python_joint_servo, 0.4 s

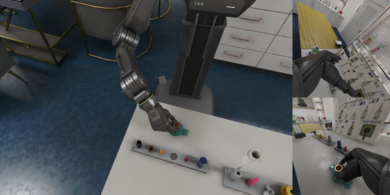R joints 29 26 -27 89 68 -61 16, 553 -80 35, -21 63 -74, 95 32 0, 9, tips 13 24 104, 13 54 105, 6 38 54, -9 35 48, -18 34 44. L joints 145 61 -121 128 -119 69 -6, 534 215 407, 79 -53 -32, -42 -84 36, 81, tips 13 10 103, 18 -89 104, 3 -89 105, -11 -90 102, -24 -88 86. Torso joints 731. Base. Camera 882 -117 640, -57 -11 -81, -20 98 0
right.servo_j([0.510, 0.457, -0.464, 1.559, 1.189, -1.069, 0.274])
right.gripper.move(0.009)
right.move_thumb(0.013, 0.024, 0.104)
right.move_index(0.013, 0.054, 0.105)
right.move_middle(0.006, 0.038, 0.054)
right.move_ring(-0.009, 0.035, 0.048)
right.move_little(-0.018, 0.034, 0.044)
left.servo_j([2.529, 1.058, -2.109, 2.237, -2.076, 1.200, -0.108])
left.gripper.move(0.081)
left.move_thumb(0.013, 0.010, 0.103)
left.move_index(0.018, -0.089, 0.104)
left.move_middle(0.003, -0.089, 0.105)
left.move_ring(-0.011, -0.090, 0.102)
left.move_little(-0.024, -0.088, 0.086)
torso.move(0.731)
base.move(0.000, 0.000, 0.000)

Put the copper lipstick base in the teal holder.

right.servo_j([0.505, 0.454, -0.466, 1.545, 1.191, -1.060, 0.260])
right.gripper.move(0.000)
right.move_thumb(0.014, 0.030, 0.103)
right.move_index(0.013, 0.049, 0.103)
left.servo_j([2.529, 1.057, -2.109, 2.237, -2.076, 1.200, -0.108])
